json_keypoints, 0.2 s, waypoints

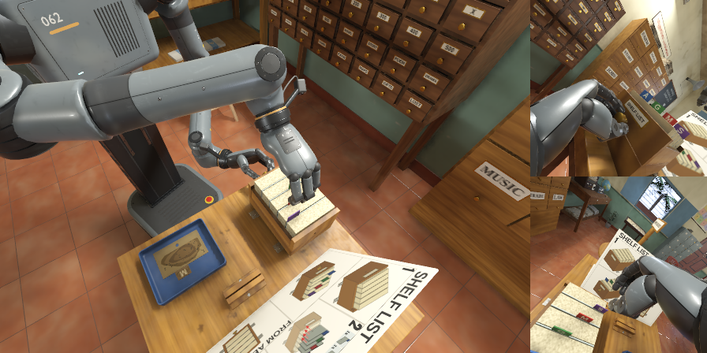R 678 46 236, 15 -3 -99, 93 -33 15, 19, tips 17 29 124, 25 64 125, 6 64 125, -14 65 121. L 526 121 59, 97 -26 -1, -26 -95 -16, 19, tips 16 -30 124, 25 -65 125, 6 -65 125, -14 -62 121. Camera 791 -212 661, -35 45 -82, 77 64 2
{"right": {"points": [660.0, 50.1, 354.5, 659.6, 52.7, 233.0, 695.6, 40.0, 238.7], "thumb": [16.9, 29.0, 124.1], "index": [25.0, 63.9, 124.9], "middle": [5.6, 64.3, 125.0], "ring": [-14.2, 64.7, 121.0]}, "left": {"points": [410.4, 152.1, 59.7, 521.1, 102.0, 55.7, 531.2, 139.2, 62.1], "thumb": [16.5, -29.7, 124.0], "index": [25.1, -65.1, 125.1], "middle": [5.6, -65.4, 125.0], "ring": [-13.9, -62.3, 120.8]}}

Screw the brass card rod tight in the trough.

{"right": {"points": [660.3, 50.7, 354.4, 659.4, 53.3, 232.8, 696.0, 40.3, 238.6], "thumb": [17.0, 28.3, 123.6], "index": [25.1, 64.0, 124.9], "middle": [5.6, 64.4, 125.0], "ring": [-14.3, 64.8, 121.0]}, "left": {"points": [411.9, 153.1, 57.6, 525.0, 111.8, 52.7, 530.5, 131.8, 61.0], "thumb": [16.5, -34.9, 123.9], "index": [25.2, -64.2, 124.7], "middle": [5.6, -65.1, 124.6], "ring": [-13.9, -57.3, 120.8]}}
